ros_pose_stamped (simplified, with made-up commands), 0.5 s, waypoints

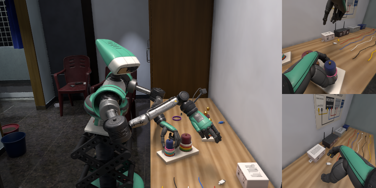R 587 -423 204, 47 16 -87, 32 -95 0, 65, tips 14 7 124, 24 86 126, 7 87 125, -10 40 66, -21 39 59. L 399 -294 72, -9 -56 -82, -96 28 -8, 44, tips 16 -17 125, 24 -73 125, 7 -79 125, -10 -43 56, -22 -42 51. Base. Camera 313 -1359 742, -5 94 -33, 100 4 -4
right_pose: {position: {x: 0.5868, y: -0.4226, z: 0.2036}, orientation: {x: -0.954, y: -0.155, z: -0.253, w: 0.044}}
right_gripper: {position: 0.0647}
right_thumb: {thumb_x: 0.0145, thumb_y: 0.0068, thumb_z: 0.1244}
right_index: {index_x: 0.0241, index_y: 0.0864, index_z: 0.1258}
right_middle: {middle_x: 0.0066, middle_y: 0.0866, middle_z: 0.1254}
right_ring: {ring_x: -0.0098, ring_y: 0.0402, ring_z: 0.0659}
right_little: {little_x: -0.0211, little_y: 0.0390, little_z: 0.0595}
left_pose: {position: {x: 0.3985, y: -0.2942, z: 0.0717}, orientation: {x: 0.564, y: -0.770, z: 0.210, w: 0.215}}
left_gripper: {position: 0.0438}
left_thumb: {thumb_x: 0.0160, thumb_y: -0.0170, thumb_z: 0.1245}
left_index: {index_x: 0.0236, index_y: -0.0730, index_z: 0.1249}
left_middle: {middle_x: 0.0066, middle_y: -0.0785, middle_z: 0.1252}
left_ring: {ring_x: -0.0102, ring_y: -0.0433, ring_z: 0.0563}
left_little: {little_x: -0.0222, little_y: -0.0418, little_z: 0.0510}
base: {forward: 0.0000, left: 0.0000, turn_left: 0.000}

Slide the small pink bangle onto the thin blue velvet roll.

right_pose: {position: {x: 0.5867, y: -0.4226, z: 0.2038}, orientation: {x: -0.954, y: -0.155, z: -0.253, w: 0.044}}
right_gripper: {position: 0.0648}
right_thumb: {thumb_x: 0.0146, thumb_y: 0.0067, thumb_z: 0.1250}
right_index: {index_x: 0.0241, index_y: 0.0865, index_z: 0.1258}
right_middle: {middle_x: 0.0066, middle_y: 0.0865, middle_z: 0.1254}
right_ring: {ring_x: -0.0099, ring_y: 0.0401, ring_z: 0.0650}
right_little: {little_x: -0.0208, little_y: 0.0389, little_z: 0.0596}
left_pose: {position: {x: 0.3982, y: -0.2945, z: 0.0719}, orientation: {x: 0.563, y: -0.770, z: 0.210, w: 0.215}}
left_gripper: {position: 0.0482}
left_thumb: {thumb_x: 0.0160, thumb_y: -0.0139, thumb_z: 0.1246}
left_index: {index_x: 0.0236, index_y: -0.0755, index_z: 0.1250}
left_middle: {middle_x: 0.0066, middle_y: -0.0814, middle_z: 0.1256}
left_ring: {ring_x: -0.0108, ring_y: -0.0433, ring_z: 0.0563}
left_little: {little_x: -0.0217, little_y: -0.0420, little_z: 0.0515}
